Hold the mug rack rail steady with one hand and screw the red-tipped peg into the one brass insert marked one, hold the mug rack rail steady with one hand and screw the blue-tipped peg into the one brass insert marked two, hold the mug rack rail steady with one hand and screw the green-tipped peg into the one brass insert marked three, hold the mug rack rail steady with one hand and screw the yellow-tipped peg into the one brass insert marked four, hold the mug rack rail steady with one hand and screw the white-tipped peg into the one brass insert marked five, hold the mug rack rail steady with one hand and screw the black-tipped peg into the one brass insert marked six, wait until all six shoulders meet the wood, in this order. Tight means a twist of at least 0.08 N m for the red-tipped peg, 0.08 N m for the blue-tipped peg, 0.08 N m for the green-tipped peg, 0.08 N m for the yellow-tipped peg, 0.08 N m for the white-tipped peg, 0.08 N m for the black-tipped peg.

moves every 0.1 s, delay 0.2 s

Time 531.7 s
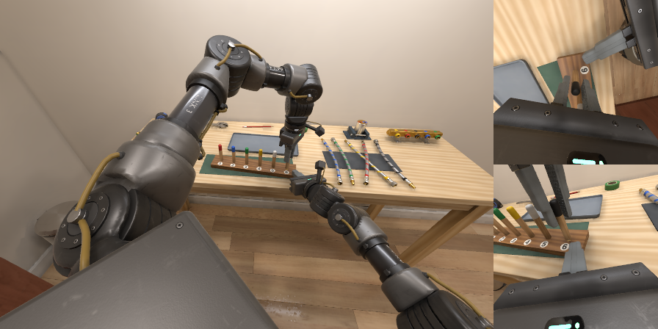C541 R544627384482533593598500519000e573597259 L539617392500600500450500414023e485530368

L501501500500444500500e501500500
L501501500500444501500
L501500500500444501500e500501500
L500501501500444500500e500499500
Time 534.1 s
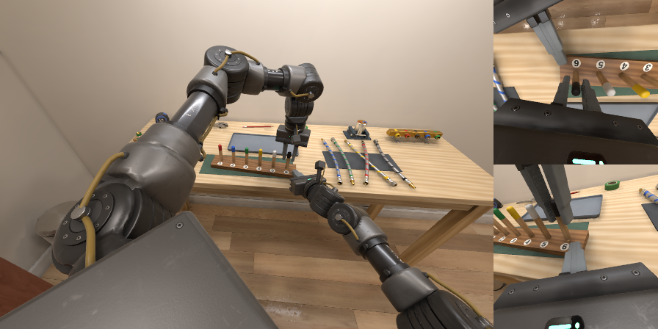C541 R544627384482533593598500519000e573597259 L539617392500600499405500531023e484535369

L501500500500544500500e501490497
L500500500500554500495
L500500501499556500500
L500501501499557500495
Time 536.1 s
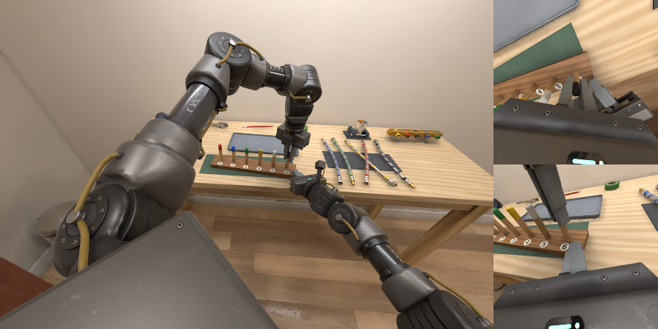C541 R544627384482533593598500519000e573597259 L538618392500600500564500423013e485529367

L500500501499556500500
L500500501499557500500e503499499
L500500500500557500500e501500500
L500500500499556500500e500503501
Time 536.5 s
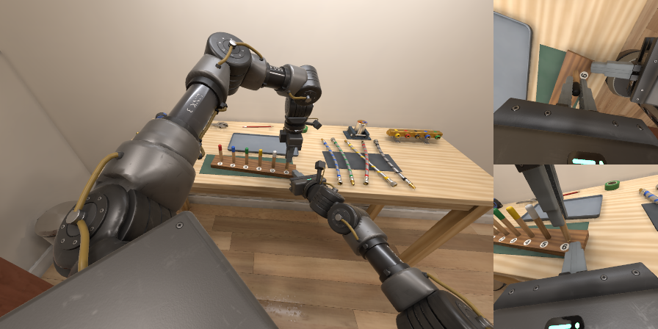C541 R544627384482533593598500519000e573597259 L539618392500600500485500401013e485529367

L500500501499557500500
L500500500499556500500
L500500500499553500500
L500500500499533500500
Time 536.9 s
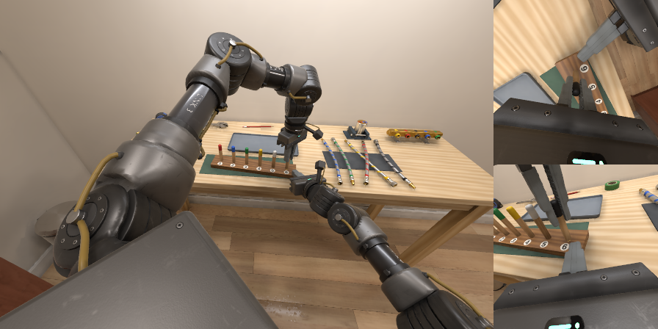C541 R544627384482533593598500519000e573597259 L538618392500600500417500445013e485529367

L500500500500512500500
hold
hold
L500500500499499501514
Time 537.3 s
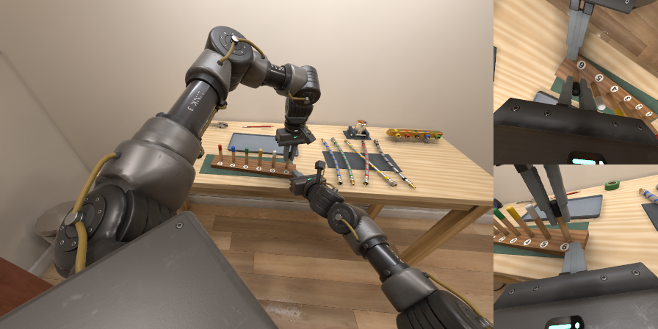C541 R544627384482533593598500519000e573597259 L538618392500600500402500482013e486526366

L500500500499495500510
L501501501500476500500
L500501501500456500500
L500501501500446501500
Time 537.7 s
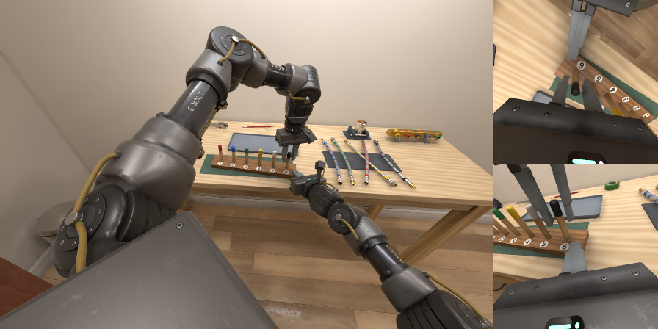C541 R544627384482533593598500519000e573597259 L538618392500600499403500475027e486526366

L500501501500444501500
L501501501500444500500
L500501501501444500500
L500501501501443501500e498507502
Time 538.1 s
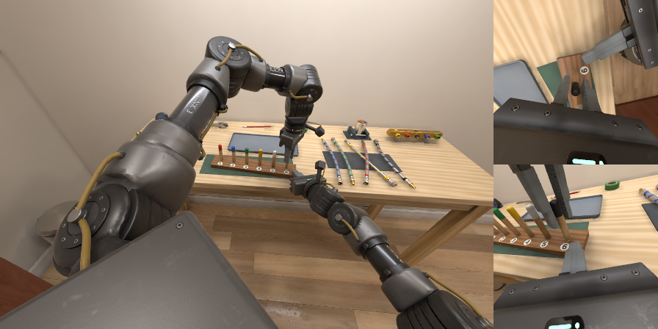C541 R544627384482533593598500519000e573597259 L538618392499600499449499414023e485530368

L500501501500443501500e501501500
L501501501500444500500
L501501501500444500500e499500500
L500501501500444500500e500497499
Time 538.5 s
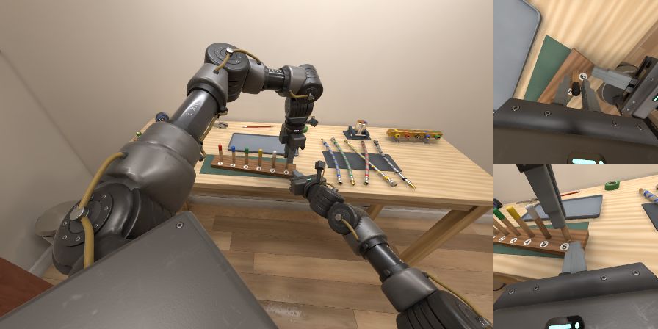C541 R544627384482533593598500519000e573598259 L538618392499600500530500405023e485533369

L501500500500444500500e501497499
L501501500500445501500
L500501501500444501500e501501500
L500501501500443500500e499498500
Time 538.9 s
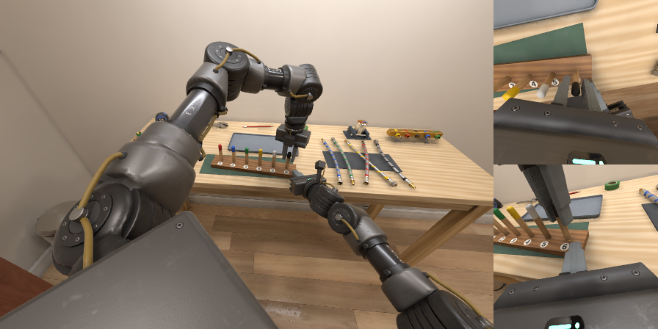C541 R544627384482533593598500519000e573597259 L539618392500600499590500457023e484533369

L501500501501444500500e499499500
L500501501500444501500e501498499
L500501501500444501500
L500501501500444500500e500499500
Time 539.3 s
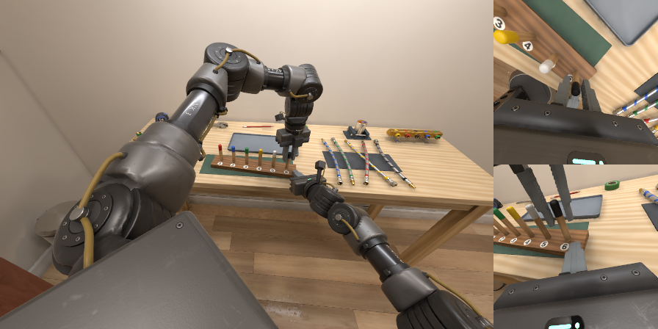C541 R544627384482533593598500519000e573597259 L539618392500600500592500538023e485533369

L500502500500444500500
L500500500500444500500e500499500
L500501501500444501500e501498499
L501500501500444501500e501498499
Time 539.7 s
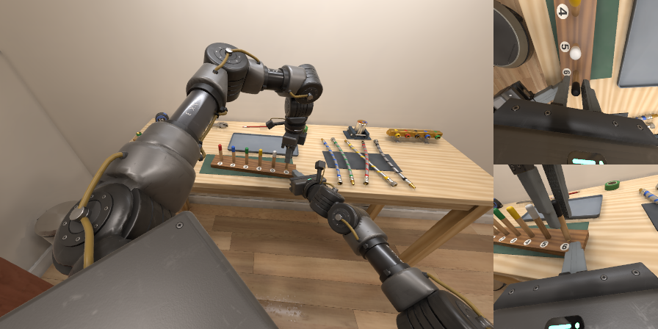C541 R544627384482533593598500519000e573597259 L539618392500600500544500590023e484533369

L500501500500444500500e500502501
L500501501500444500500e499500500
L500502501500444500500e500500500
L501501501500444500500
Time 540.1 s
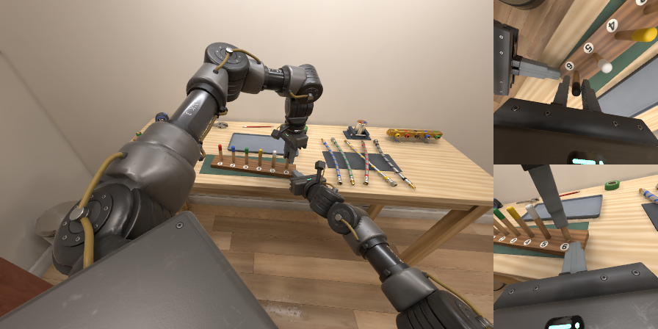C541 R544627384482533593598500519000e573597259 L538618391500600500454500589023e484533369

L501501500500447500493
L500501501500466500500
L500501501500491500500
L500500501500521500494
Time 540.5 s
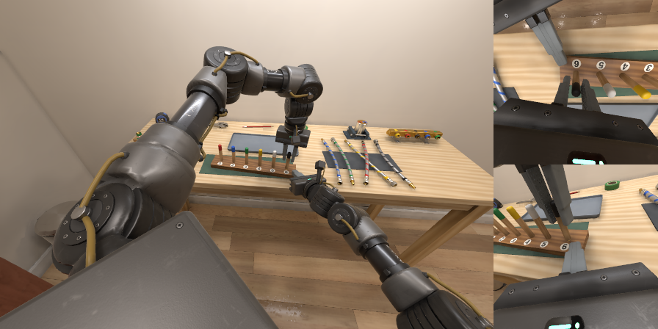C541 R544627384482533593598500519000e573597259 L539618391500600500405500531016e484535369

L501500501500544500500e503490497
L500500501499554500495
L500500501500556500500
L500500500500556500495
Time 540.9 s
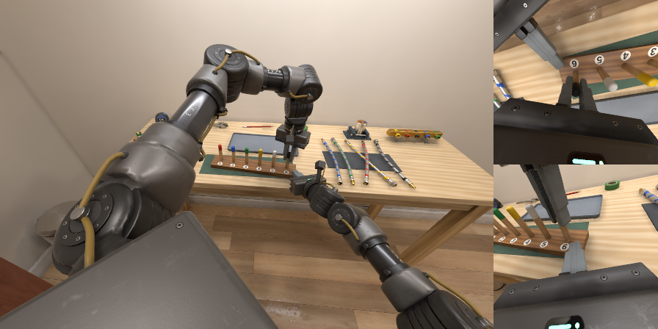C541 R544627384482533593598500519000e573597259 L539618392500600500423500564013e484534369

L500500501500556500500e504489496
L500500501500557500500e503492497
L500500501500556500500
L500500501499556500500e501500500
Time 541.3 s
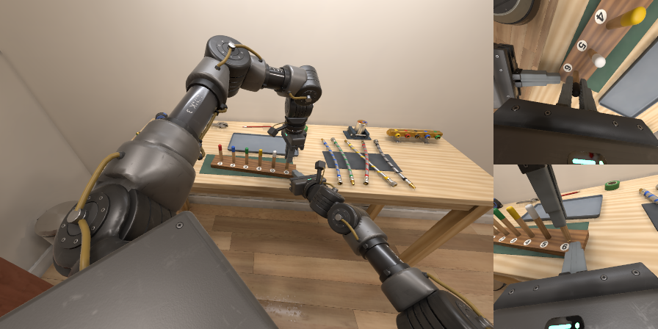C541 R544627384482533593598500519000e573597259 L538618392500600500496500600013e485530368

L500500500499556500500
L500500500499556500500e500501500
L500500500499557500500e500504501
L500500500499556500500
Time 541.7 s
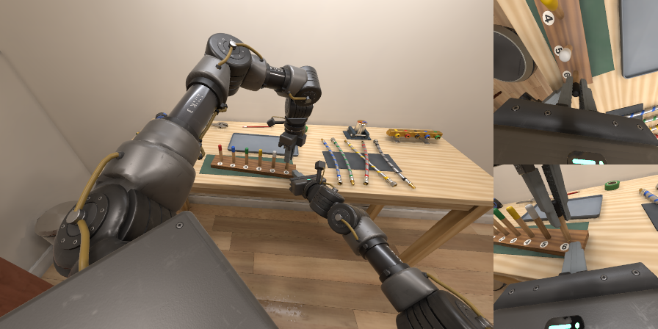C541 R544627384482533593598500519000e573597259 L538618392500600500571500570013e485529367

L500500500499557500500e501498499
L500500500499557500500
L500500500499556500500e500500500
L500500500499556500500
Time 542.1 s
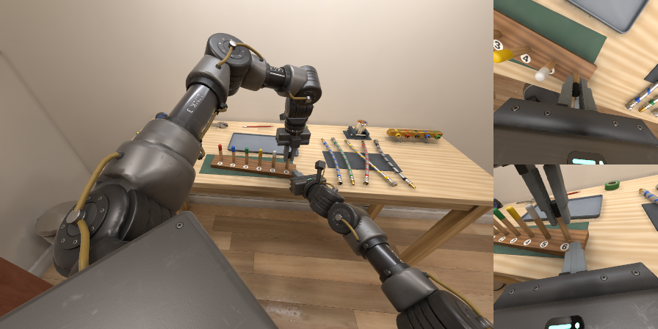C541 R544627384482533593598500519000e573597259 L538618392500600500600500494013e485529367

L500500500499557500500e500502501
L500500500499556500500
L500500501499556500500e501501500
L500500500499556500500e501504501
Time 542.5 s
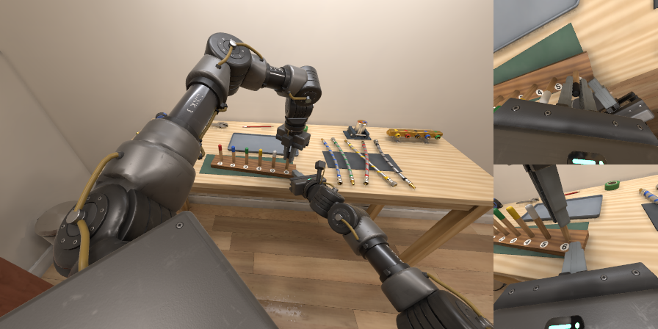C541 R544627384482533593598500519000e573597259 L538618392500600500563500422013e485529367

L500500500499556500500
L500500500499557500500e502498499
L500500500499557500500e501499499
L500500501499557500500e500503501
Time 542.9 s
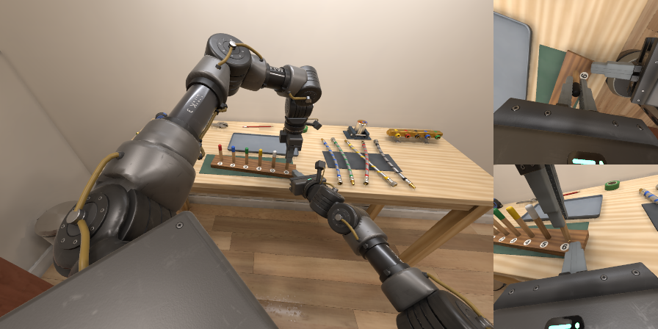C541 R544627384482533593598500519000e573597259 L539618391500600500486500401013e485529367

L500500500499556500500
L500500500499557500500
L500500500499553500500
L500500500499534500500
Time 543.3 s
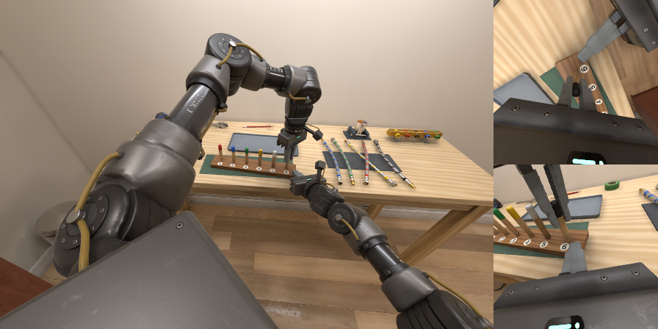C541 R544627384482533593598500519000e573597259 L539618392500600500417500444013e485529367

hold
hold
hold
L500500500500499500514
